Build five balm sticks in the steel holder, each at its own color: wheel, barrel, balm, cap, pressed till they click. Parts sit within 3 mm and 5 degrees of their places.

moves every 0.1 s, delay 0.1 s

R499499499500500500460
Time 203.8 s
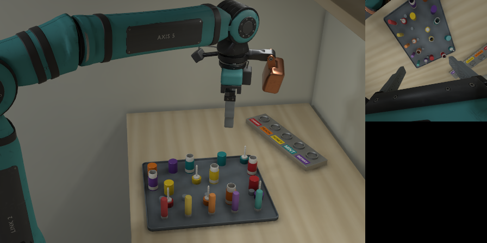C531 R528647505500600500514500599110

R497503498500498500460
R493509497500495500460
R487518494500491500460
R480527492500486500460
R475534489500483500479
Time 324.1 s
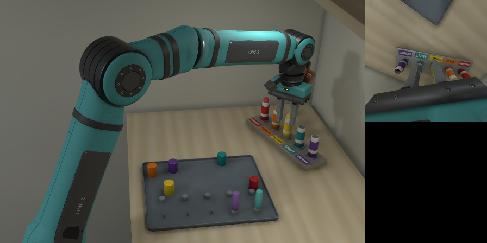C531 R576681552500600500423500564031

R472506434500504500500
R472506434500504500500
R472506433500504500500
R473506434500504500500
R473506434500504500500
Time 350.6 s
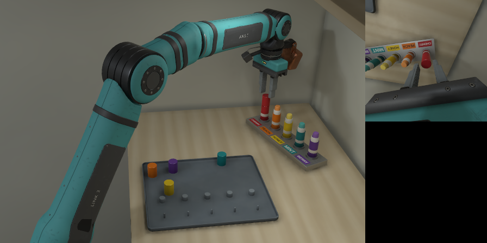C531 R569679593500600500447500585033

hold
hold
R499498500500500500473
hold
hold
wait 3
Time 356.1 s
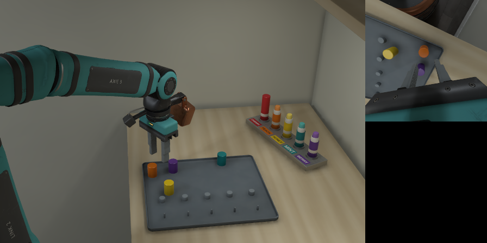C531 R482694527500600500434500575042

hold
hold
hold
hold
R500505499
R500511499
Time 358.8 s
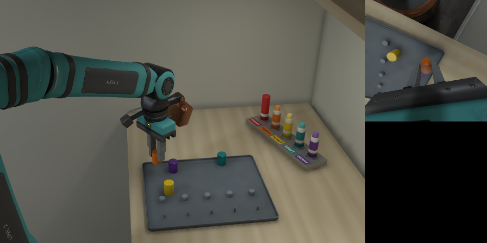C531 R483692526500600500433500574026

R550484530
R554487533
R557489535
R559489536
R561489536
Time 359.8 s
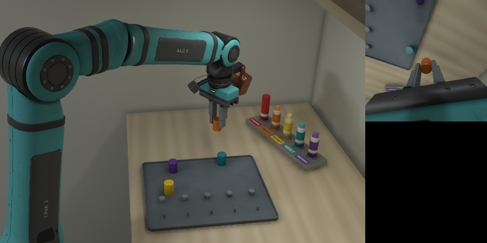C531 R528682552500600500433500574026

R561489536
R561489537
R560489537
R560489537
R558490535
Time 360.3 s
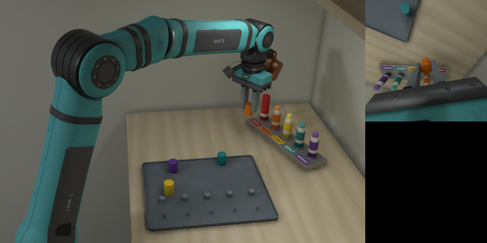C531 R553677567500600500433500574026

R554491532
R543495526
R530502518
R517505510
hold
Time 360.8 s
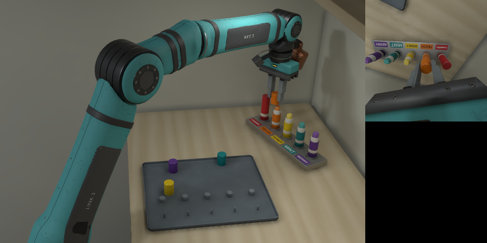C531 R574675579500600500433500574026

R502501501
hold
hold
R499506499
R498512499
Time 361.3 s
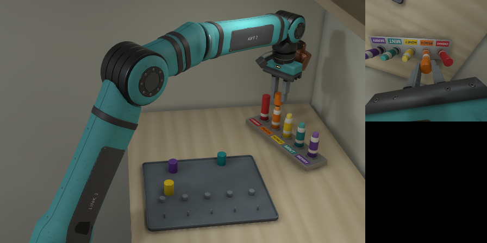C531 R576677580500600500433500574026

R498515499
R499514499
R499512499
R499511499
R499510499
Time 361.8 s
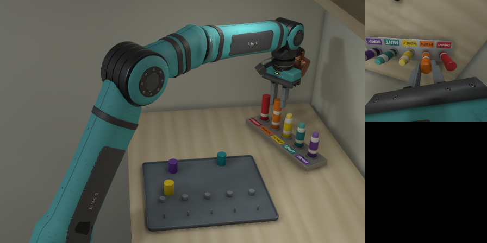C531 R576682580500600500433500574026

R499508499
hold
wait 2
R499503500
R499506500
R499508500
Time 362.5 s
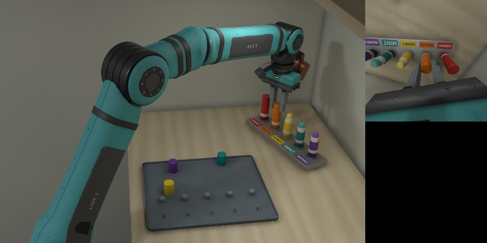C531 R576685580500600500433500574026

R499510499
hold
hold
R499505500
R499501500
R499500500
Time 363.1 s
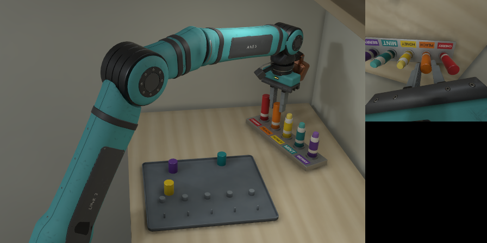C531 R576686580500600500433500574026

R499500499
hold
R499500499
hold
hold
R499500499500500500516
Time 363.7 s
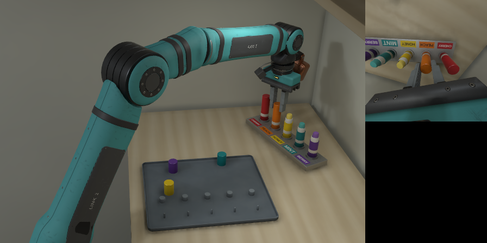C531 R576685580500600500433500574026

hold
hold
hold
R499492499
R499484499
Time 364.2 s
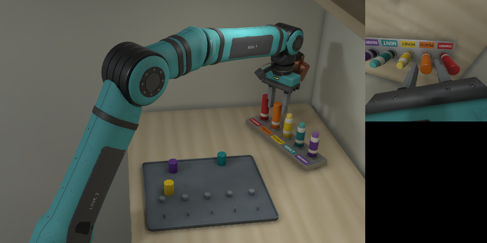C531 R576686580500600500433500574042

R494477495
R485476486
R472483475
R460493463
R451502455
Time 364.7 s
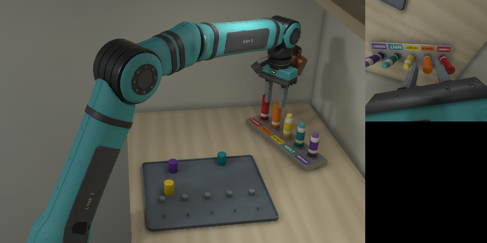C531 R571679576500600500433500574042

R447508450
R445510449
R444510448
R444510448
R444510448
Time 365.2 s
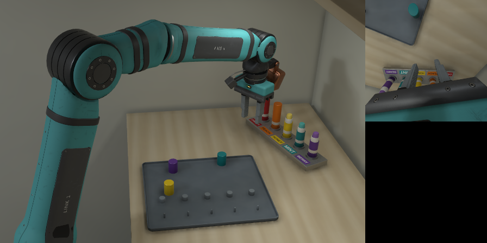C531 R552682559500600500433500574042

R444510448
R444510449
R444510449
R444510449
R445511448
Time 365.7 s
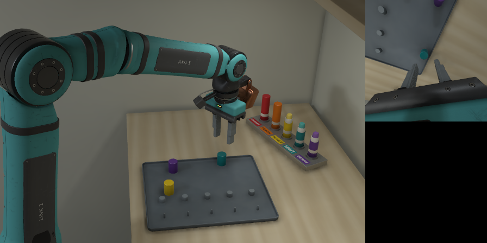C531 R527687537500600500433500574042

R445511448
R445511448
R444510449
R446510451
R450509454
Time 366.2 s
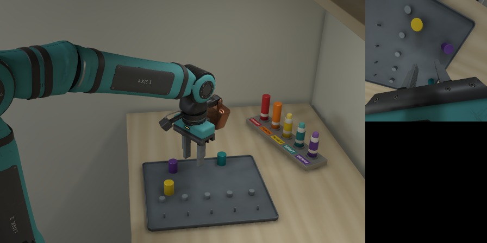C531 R507692519500600500433500574042

R459508462
R469505471
R480503481
R489501490
hold
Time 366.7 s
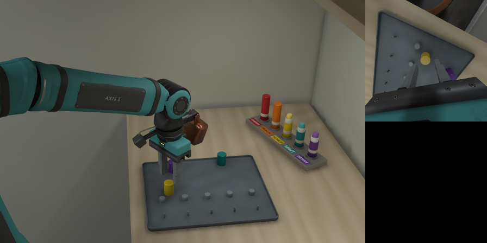C531 R491695504500600500433500574042

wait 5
R499500500
hold
hold
R499505500
R500511500
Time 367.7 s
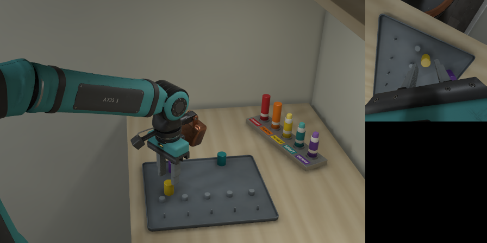C531 R490695504500600500433500574042

R500516499
R500518499
R499515499
R499511500
R499506500
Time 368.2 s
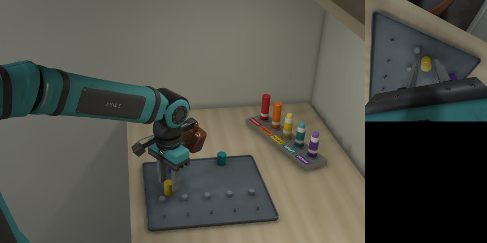C531 R490701504500600500433500574042

hold
hold
hold
R499499500500500500460
R499499500500500500460
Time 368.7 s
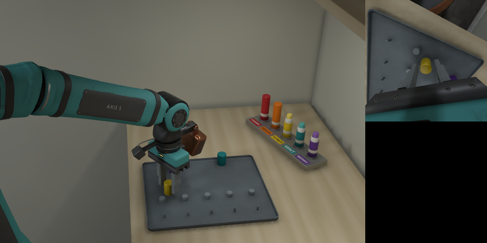C531 R490703504500600500433500574042

R499499500500500500469
hold
R499498499
R499490499
R502481501
R512474508500499500500
R524473518
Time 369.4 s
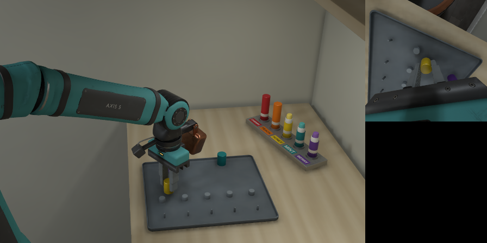C531 R490701504500600500433500574025

R539477528500498500500
R549481536500497500500
R555484540500497500500
R557485542500497500500
R558485542500497499500
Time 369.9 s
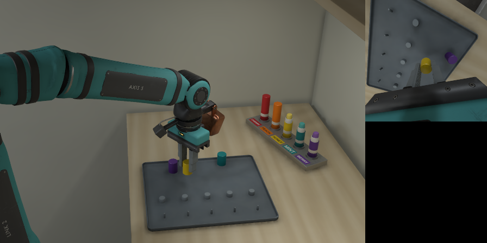C531 R505692514499600500431500572025

R558485542500497499500
R558485541500496499500
R558485541
R559485541501497500500
R558485541501497500500
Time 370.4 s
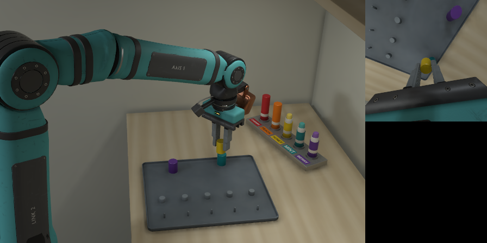C531 R529686531500600499428500569025

R558485541501497500500
R558484542500496499500
R558484542
R558485542500497499500
R558485541500497499500
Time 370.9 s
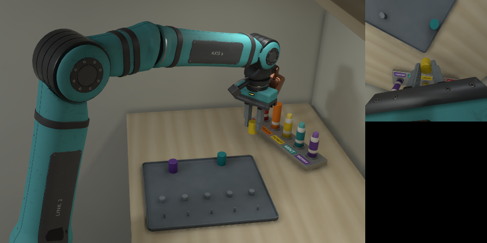C531 R553681547500600500425500566025

R557485540501497500500
R554486538501497500500
R548489534501497500500
R535497525
R523503516500498499500
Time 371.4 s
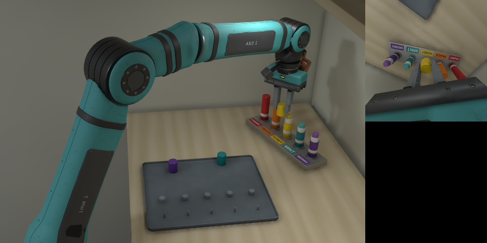C531 R576676563499600500422499563025

R511504508500499499500
R504502503
hold
hold
hold
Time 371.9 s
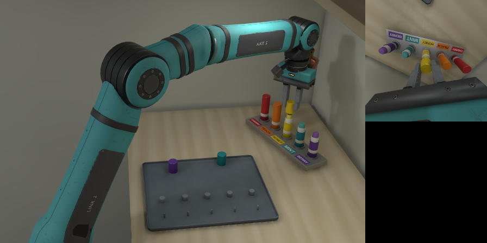C531 R582677567500600500421500562025

hold
R499505498
R499511498
R499515498
R499514498
R499512499
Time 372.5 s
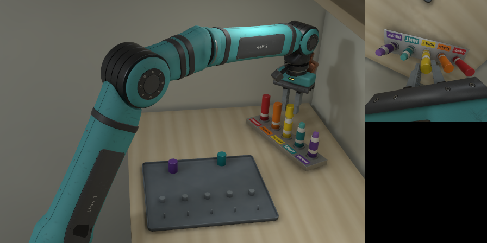C531 R582681567500600500421500562025

R499511499
R499509499
R499507499
R499504499
hold
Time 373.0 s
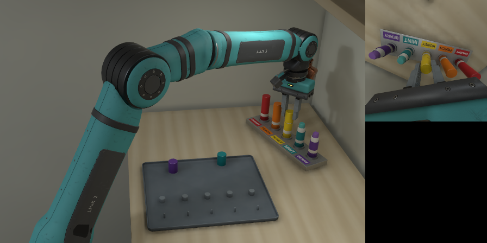C531 R582685566500600500421500562025

hold
R499503499
R499506499
R499508499
R499510500
R499511500
R499510500
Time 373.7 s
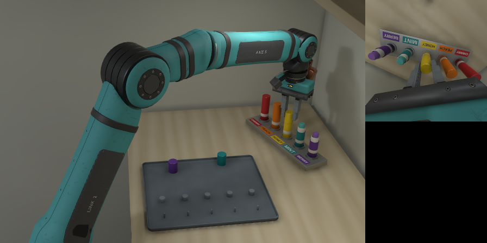C531 R582685566500600500421500562025

R499506499
R500501499
R499500499
R499500499
R499500499
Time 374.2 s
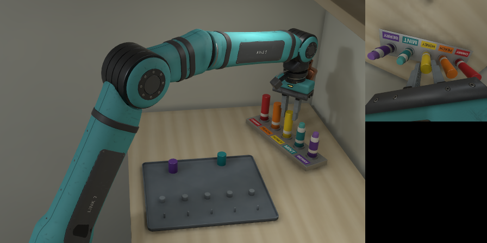C531 R582686566500600500421500562025

hold
hold
R499500499500500500516
hold
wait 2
R499493499
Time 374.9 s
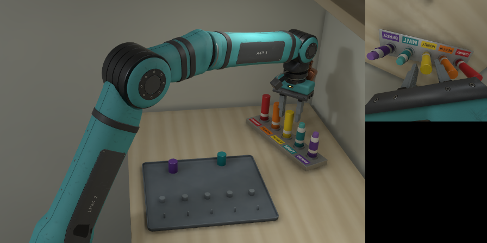C531 R582686566500600500421500562041

R499485499
R498475499
R495466497
R489464494
R480468488
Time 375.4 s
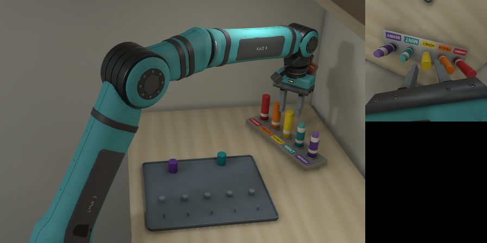C531 R582680566500600500421500562041

R471477483
R464489479
R459500476
R456508474
R454513473
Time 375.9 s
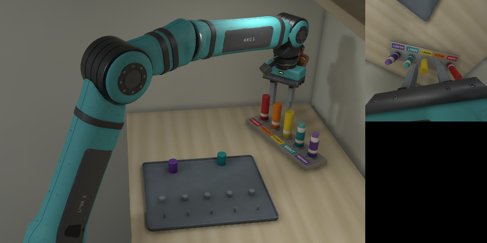C531 R573672561500600500421500562041

R452517472
R450521471
R448523469
R446525468
R445526467
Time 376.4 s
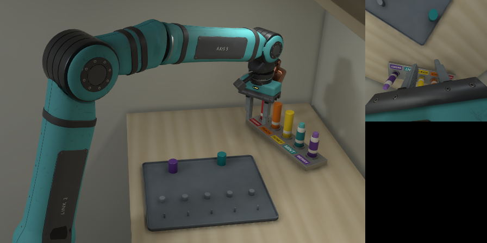C531 R552680550500600500421500562041

R446526469
R451525472
R461524477
R474521484
R485516491
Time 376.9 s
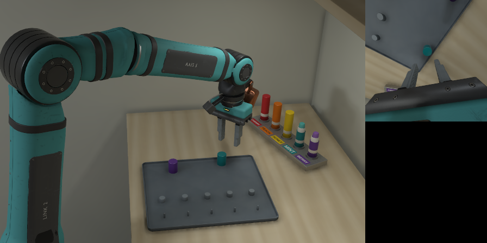C531 R532691539500600500421500561041

R493509496
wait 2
R499499499
hold
R499500499
R499505499
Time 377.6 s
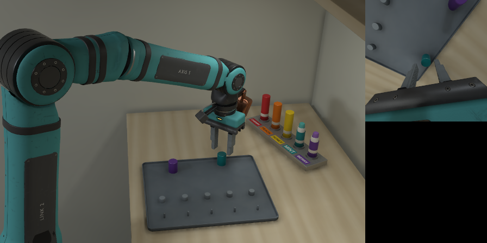C531 R528695537500600500421500562041

R499511499
R499515499
R499517499
R499514499
R499511499
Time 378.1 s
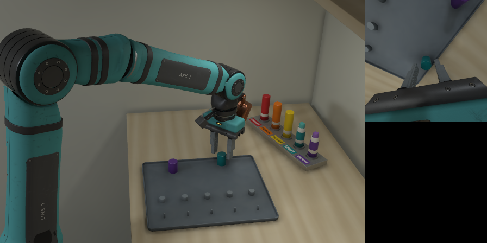C531 R528700536500600500421500562041

hold
hold
hold
hold
R499499500500500500460
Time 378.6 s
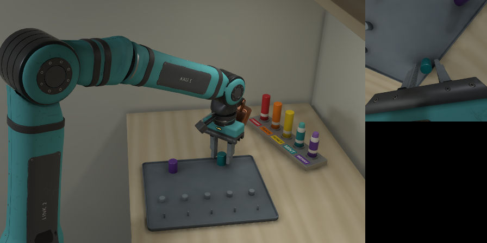C531 R528703536500600500421500562041

R499499500500500500460
R499499500500500500471
hold
R499494499
R499485499
R506476501500499500500
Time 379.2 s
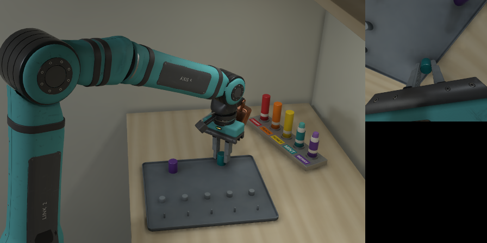C531 R528703537500600500421500562025

R519470505500498500500
R535469510500497500500
R550471515500496500500
R559473517500495500500
R565474518500495499500
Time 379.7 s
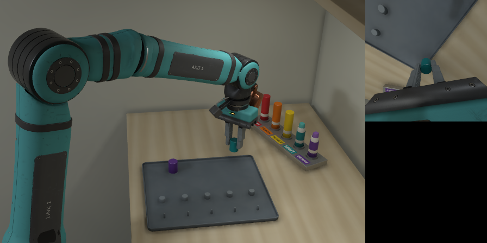C531 R540692540499600500419500559025

R566474519500494499500
R566474519500494499500
R566474519500495499500
R566474519500495500500
R564476518500495500500
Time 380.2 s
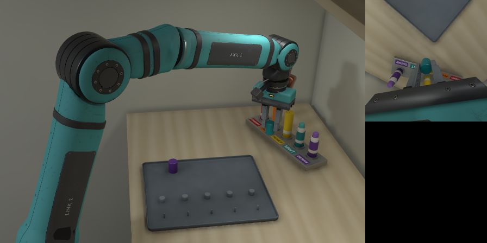C531 R566682547500600500415500552025

R559478517500495500500
R548485514500496499500
R534495509501497499500
R519501505
R509502502
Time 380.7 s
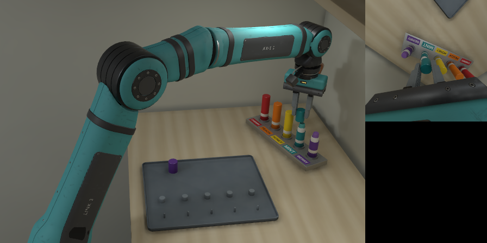C531 R587676553500600500412500547025

hold
R500500500
hold
hold
R499505499
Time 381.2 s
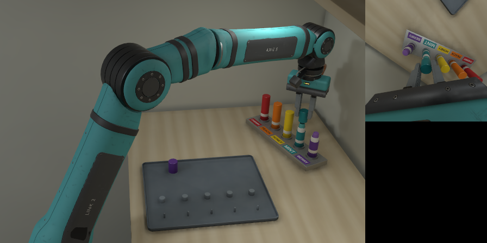C531 R589677553500600500412500547025

R499511499
R499515499
R499514499
R499512499
R498511499
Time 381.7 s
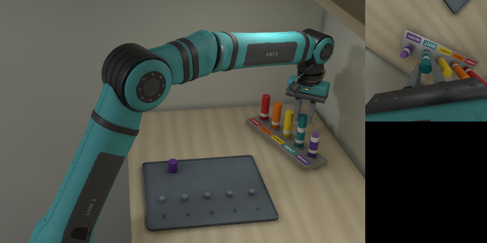C531 R589682553500600500412500547025

R498509499
R499507499
R499504499
hold
hold
